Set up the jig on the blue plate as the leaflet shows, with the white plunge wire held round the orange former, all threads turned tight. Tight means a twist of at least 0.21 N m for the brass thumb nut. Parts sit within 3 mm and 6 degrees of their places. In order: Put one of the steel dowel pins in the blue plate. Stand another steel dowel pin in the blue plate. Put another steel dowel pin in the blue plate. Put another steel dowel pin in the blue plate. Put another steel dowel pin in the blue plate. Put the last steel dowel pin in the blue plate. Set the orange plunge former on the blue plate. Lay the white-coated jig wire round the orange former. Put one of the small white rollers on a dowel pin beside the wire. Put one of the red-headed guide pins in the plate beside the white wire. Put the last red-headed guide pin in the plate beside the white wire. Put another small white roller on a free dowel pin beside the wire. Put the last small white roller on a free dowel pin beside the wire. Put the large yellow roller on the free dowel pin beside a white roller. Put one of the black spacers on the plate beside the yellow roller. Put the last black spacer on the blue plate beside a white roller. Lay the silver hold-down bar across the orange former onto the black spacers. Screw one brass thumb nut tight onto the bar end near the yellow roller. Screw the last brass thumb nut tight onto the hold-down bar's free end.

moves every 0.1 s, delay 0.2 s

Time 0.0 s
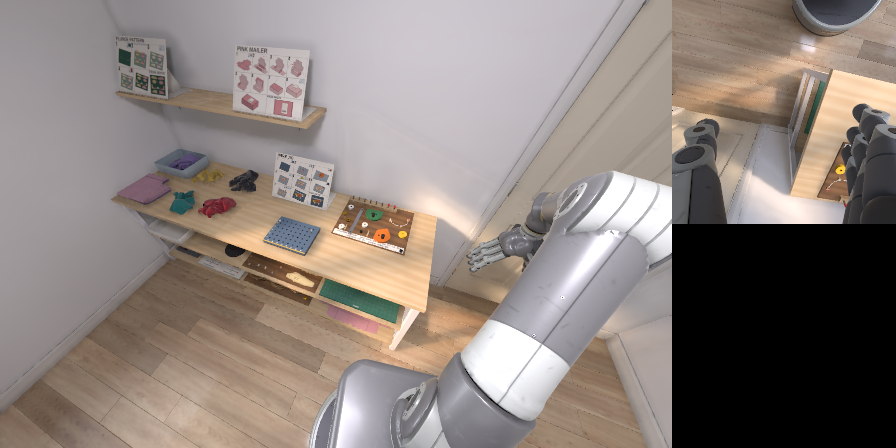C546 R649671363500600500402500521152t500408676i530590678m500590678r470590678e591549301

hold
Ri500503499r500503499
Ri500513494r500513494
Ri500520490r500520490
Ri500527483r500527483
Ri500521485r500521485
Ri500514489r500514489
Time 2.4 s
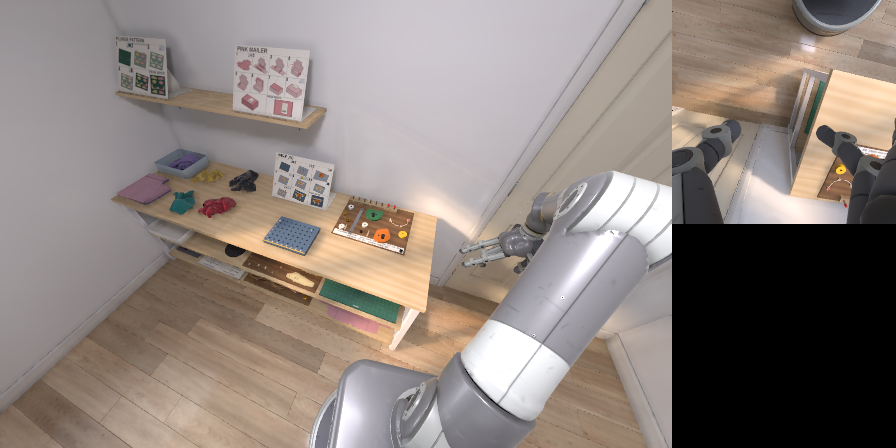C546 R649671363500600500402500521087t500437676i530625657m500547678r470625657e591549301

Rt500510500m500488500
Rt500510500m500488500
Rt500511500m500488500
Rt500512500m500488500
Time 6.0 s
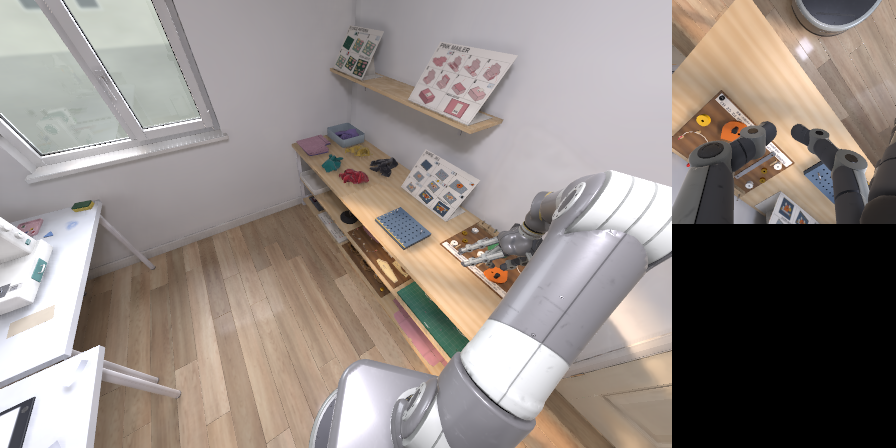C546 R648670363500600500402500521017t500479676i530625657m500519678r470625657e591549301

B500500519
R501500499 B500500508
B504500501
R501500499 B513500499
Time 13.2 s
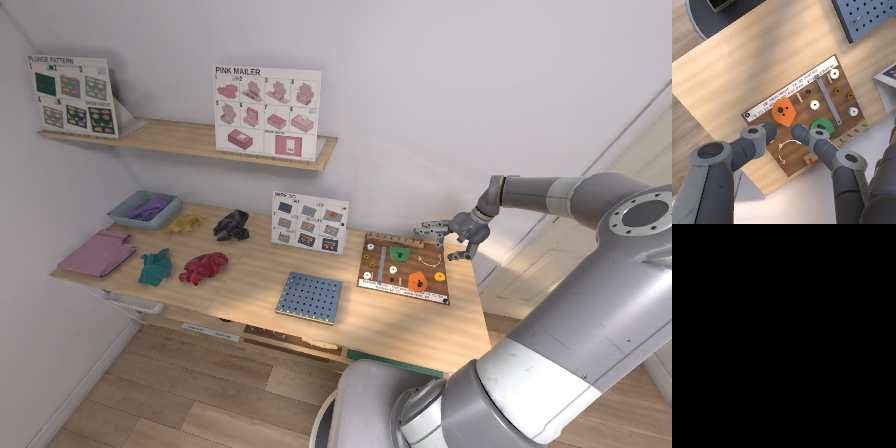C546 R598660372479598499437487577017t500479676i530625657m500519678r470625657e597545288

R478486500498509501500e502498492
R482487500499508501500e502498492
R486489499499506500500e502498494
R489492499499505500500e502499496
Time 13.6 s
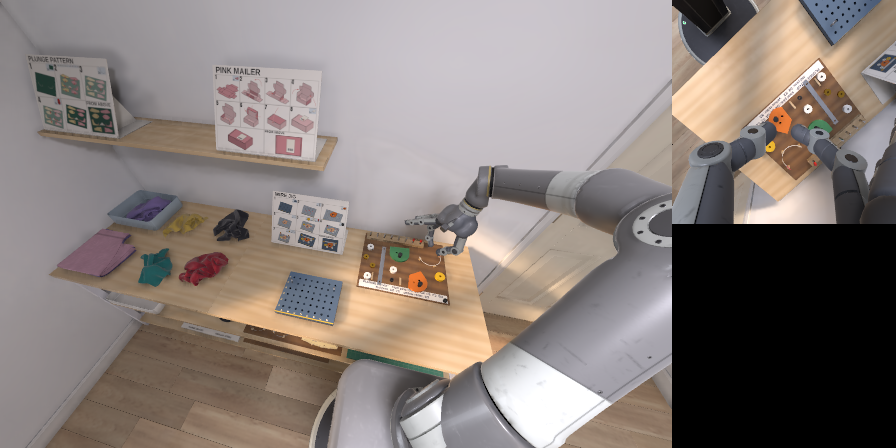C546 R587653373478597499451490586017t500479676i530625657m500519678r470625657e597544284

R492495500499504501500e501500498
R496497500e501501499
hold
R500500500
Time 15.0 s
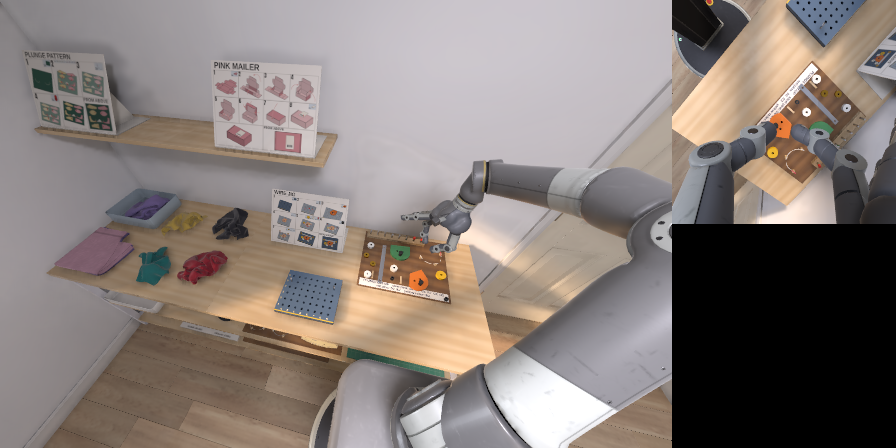C546 R583651373477597499456491589017t500479676i530625657m500519678r470625657e598545283

R500524500e501521501
R500521500e500520500
R500519500e499519500
R500518500e499519499
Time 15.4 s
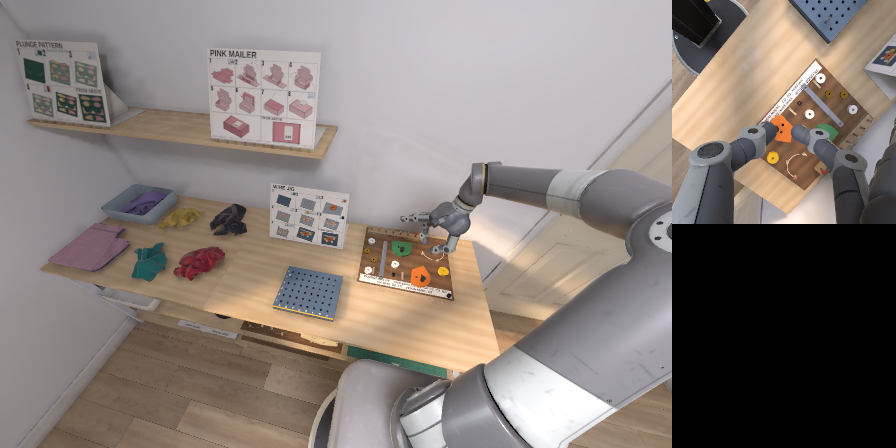C546 R583652373477597499456491589017t500479676i530625657m500519678r470625657e598545284

R500519500e500520499
R500520500e500521500
R500520500e500520500
R500520500e500520500
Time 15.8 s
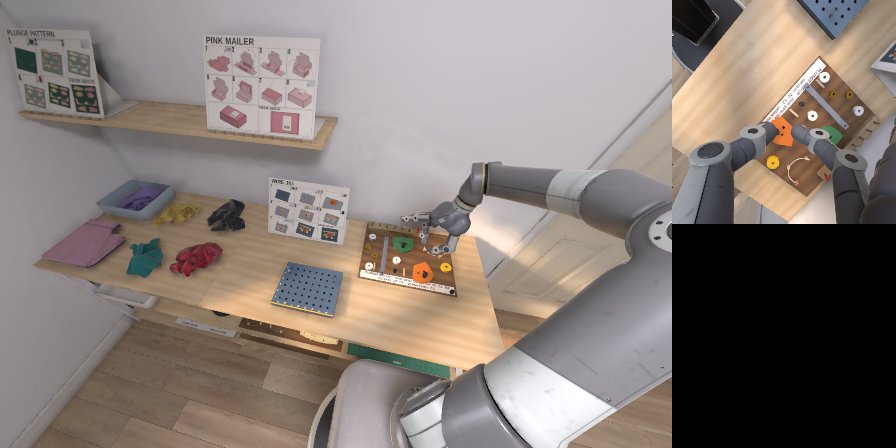C546 R583652373477597499456491589017t500479676i530625657m500519678r470625657e598544283

R500520500e500520500
R500519500e500520499
R500519500e500520500
R500519500e499519500
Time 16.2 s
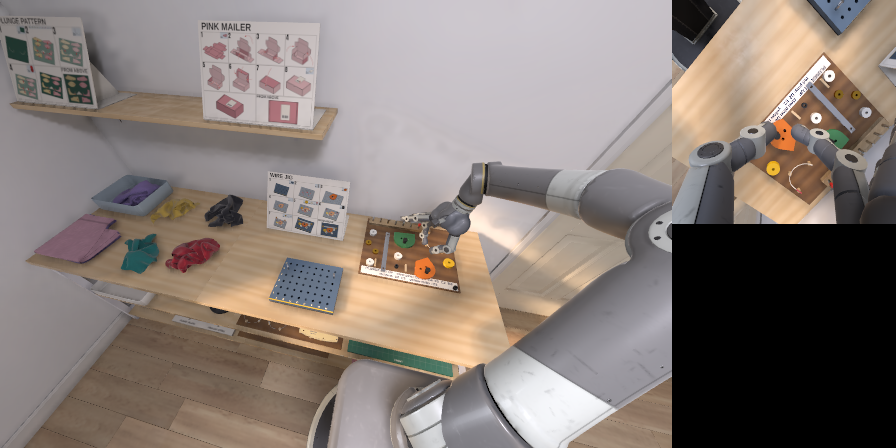C546 R583652373477597499456491589017t500479676i530625657m500519678r470625657e598545283

R500520500e500520500
R500521500e500520500
R500521500e500520500
R500519500e500520500
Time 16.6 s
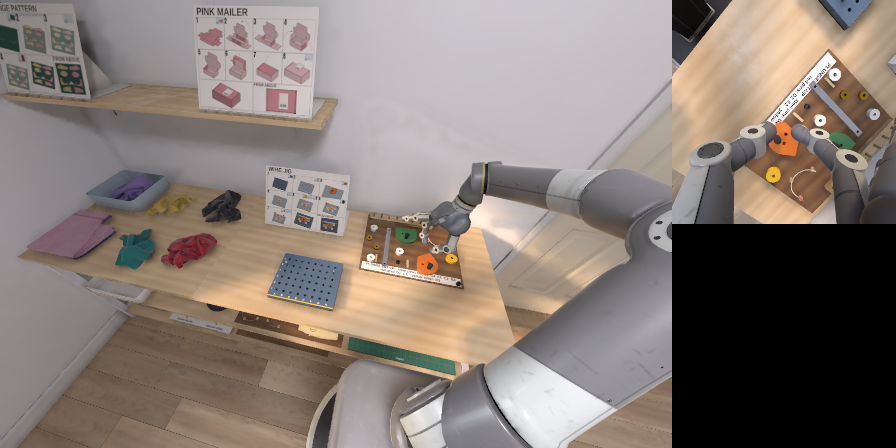C546 R583652373477597499456491589017t500479676i530625657m500519678r470625657e598544284

R500518500e500520499
R500519500e500520499
R500521500e500520500
R500521500e500520500
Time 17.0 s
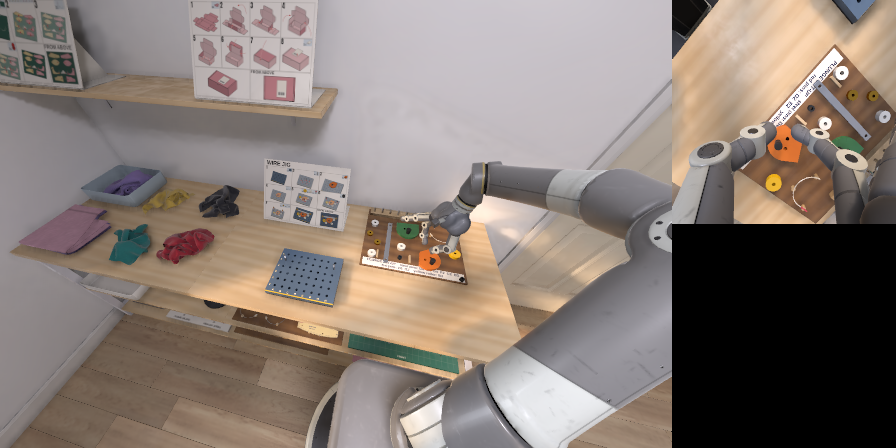C546 R583652373477597499456491589017t500479676i530625657m500519678r470625657e598545283

R500519500e500520500
R500517500e499519499
R500515500e498518498
R500511500e498515498
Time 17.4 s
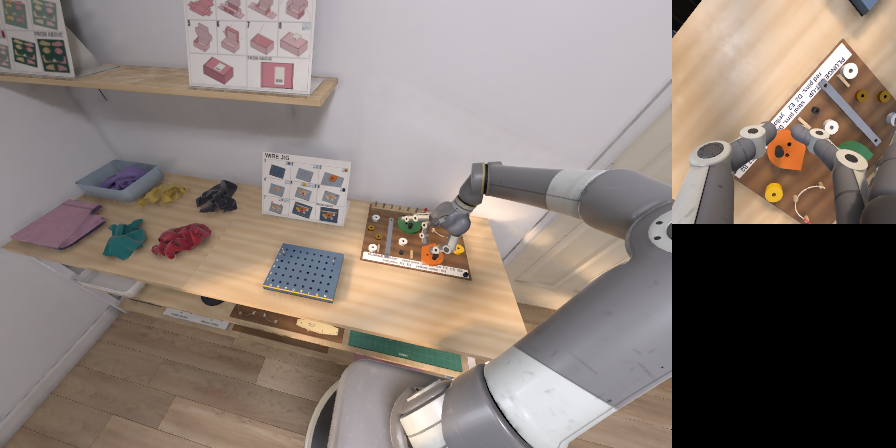C546 R583652373477597499456491589017t500479676i530625657m500519678r470625657e598545283

R500507500e499508499
Re500502500
hold
hold
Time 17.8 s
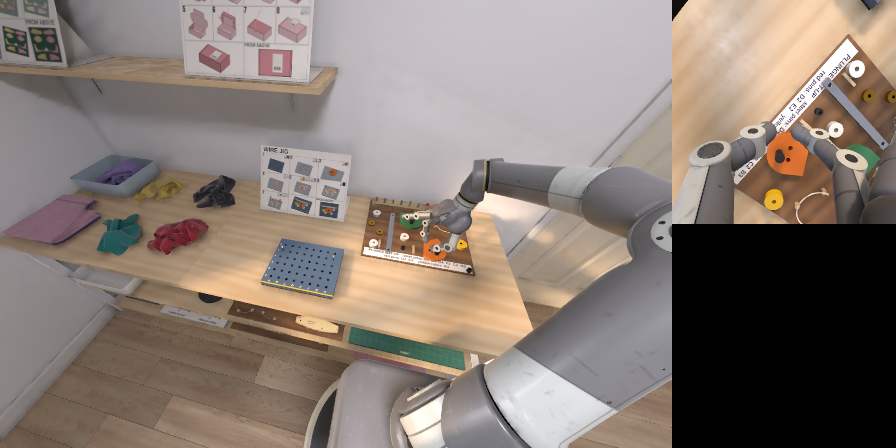C546 R583650373477597499456491589017t500479676i530625657m500519678r470625657e597543283

R497489506500505500500
R494480514499512501500
R491487525499520502500
R489499535499526503500
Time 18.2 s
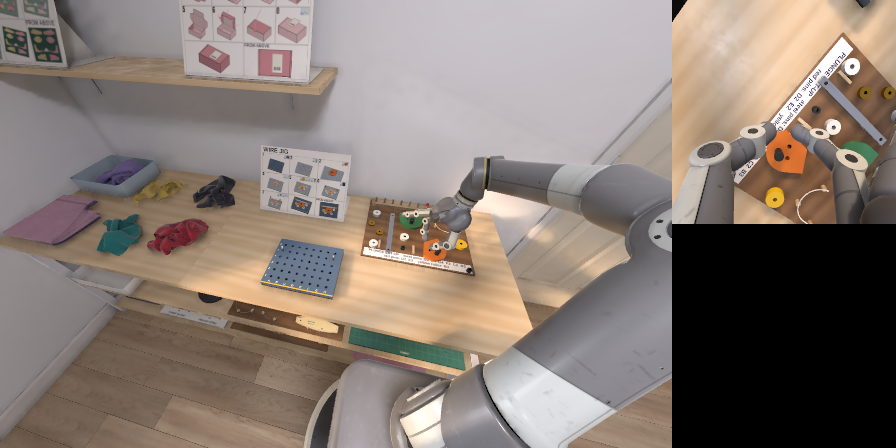C546 R582646376476597500464491593017t500479676i530625657m500519678r470625657e595542284

R487506538499529503500
R486508538500530503500e497509520
R486508538502530503500
R487509538502530503500
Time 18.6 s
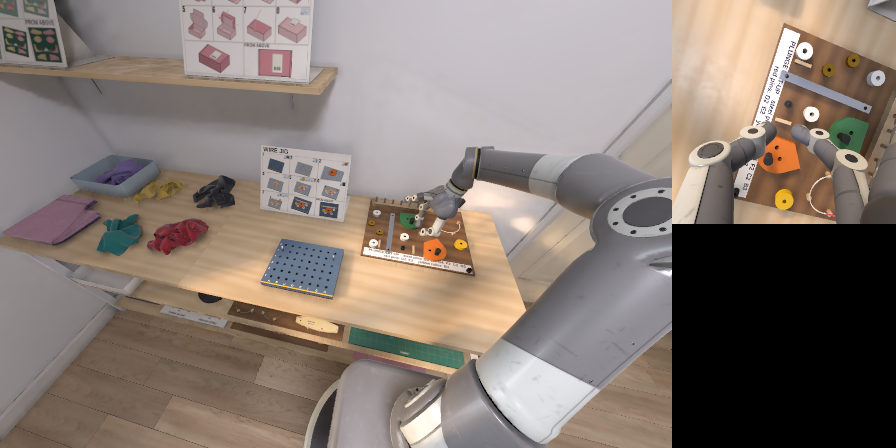C546 R576647392474596509506492600017t500479676i530625657m500519678r470625657e594546293

R486508538502530503500
R485508538502530503500
R486508538503530503500
R486508538504530503500
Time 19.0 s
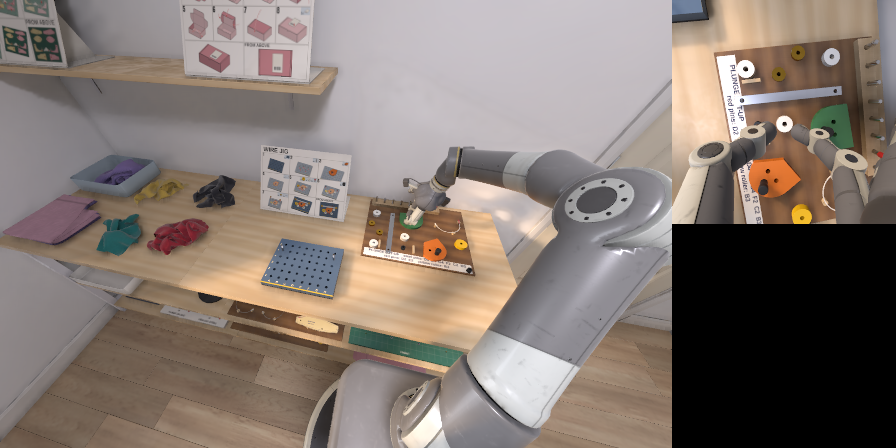C546 R569651411477595523555493583017t500479676i530625657m500519678r470625657e588548302

R486508538504530502500
R485508538504530501500
R485508538504530501500
R485508538504530501500e467509524
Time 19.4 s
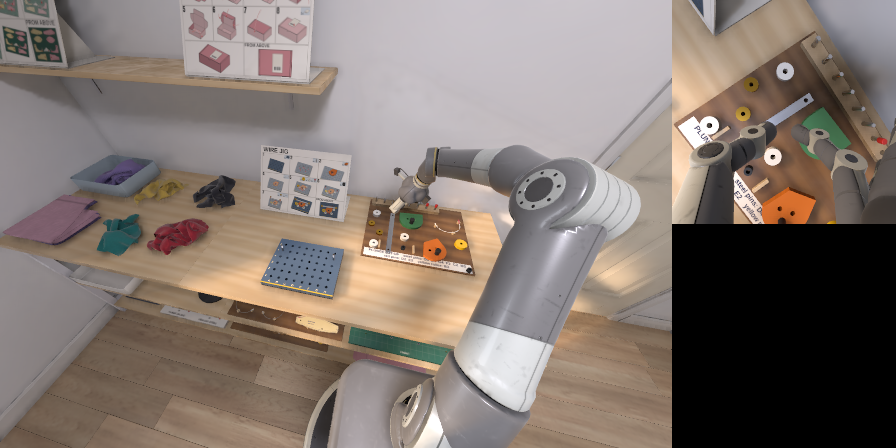C546 R564654426486593534584492554017t500479676i530625657m500519678r470625657e577550312

R485508538504530500500
R485508539504530500500
R485508539505530500500
R486509539505530499500
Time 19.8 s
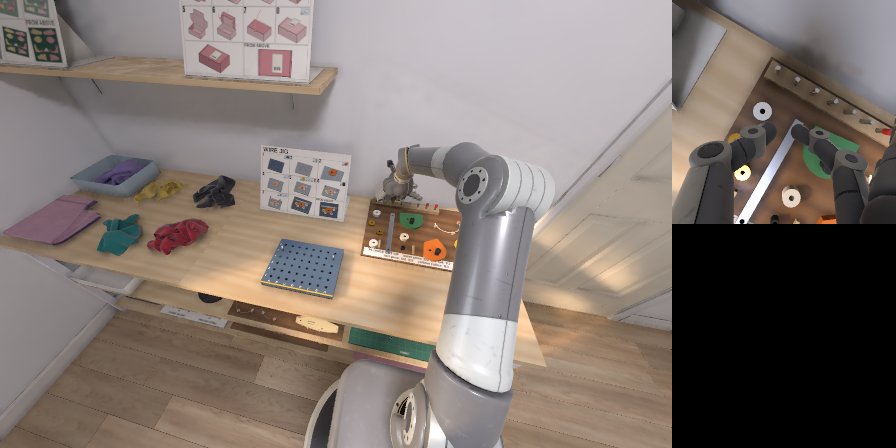C546 R557658445504591541600493505017t500479676i530625657m500519678r470625657e561556324

R486511537504528498500
R486514535504526498500
R489519526503520498500
R494524516502512498500
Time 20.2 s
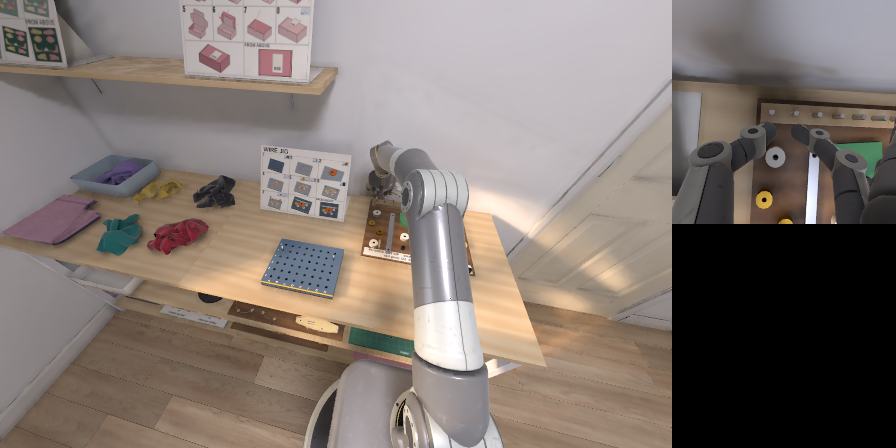C546 R552662459520589540595493468017t500479676i530625657m500519678r470625657e543573337

R498517507502505499500
R500507502
hold
hold
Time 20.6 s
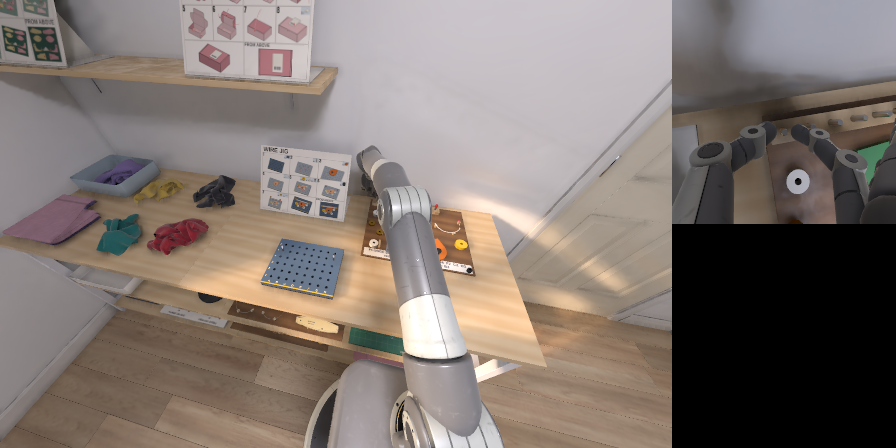C546 R551669464526588540590492458017t500479676i530625657m500519678r470625657e538582341

hold
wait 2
R501499500
hold
hold
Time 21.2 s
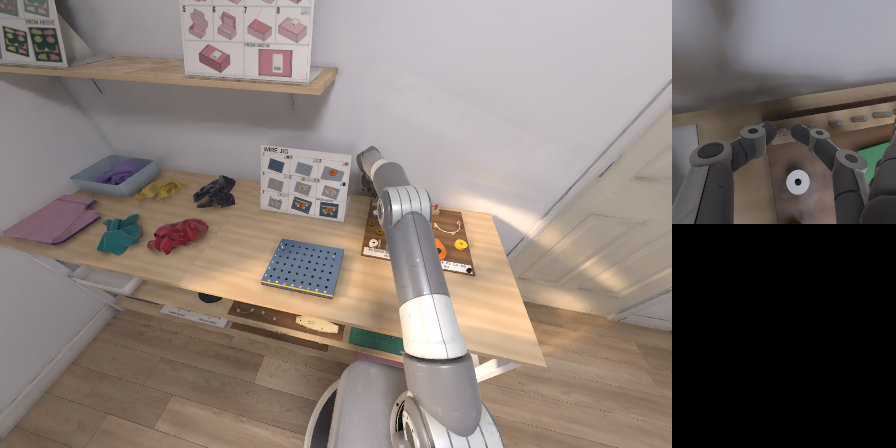C546 R551669464526588540590492458017t500479676i530625657m500519678r470625657e538582341

hold
R501505498
R502509497
R501510499
